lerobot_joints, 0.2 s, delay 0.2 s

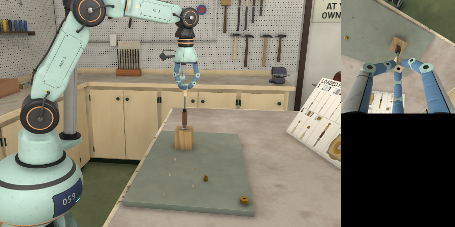R joints -44 17 77 -4 80 -54, 373 347 1190, -1 1 -100, -16 99 1, 17, tips 0 -15 145, 15 8 146, -15 8 145. Torso joints 286. Base. Camera 753 -739 1397, -36 89 -27, 93 38 0
{"j1.pos": -44.1, "j2.pos": 17.2, "j3.pos": 77.5, "j4.pos": -4.3, "j5.pos": 80.0, "j6.pos": -54.3, "grip.pos": 12, "thumb_x.pos": 0.0, "thumb_y.pos": -14.8, "thumb_z.pos": 145.1, "index_x.pos": 15.4, "index_y.pos": 7.6, "index_z.pos": 145.8, "middle_x.pos": -14.9, "middle_y.pos": 8.0, "middle_z.pos": 145.3, "t1.pos": 286.2, "forward.pos": 0.0, "left.pos": 0.0, "turn_left.pos": 0.0}

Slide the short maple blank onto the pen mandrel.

{"j1.pos": -44.1, "j2.pos": 17.1, "j3.pos": 78.2, "j4.pos": -4.3, "j5.pos": 79.6, "j6.pos": -63.0, "grip.pos": 1, "thumb_x.pos": 0.0, "thumb_y.pos": -11.8, "thumb_z.pos": 143.8, "index_x.pos": 6.0, "index_y.pos": 5.0, "index_z.pos": 141.8, "middle_x.pos": -5.3, "middle_y.pos": 5.3, "middle_z.pos": 141.1, "t1.pos": 286.2, "forward.pos": 0.0, "left.pos": -0.2, "turn_left.pos": 0.0}
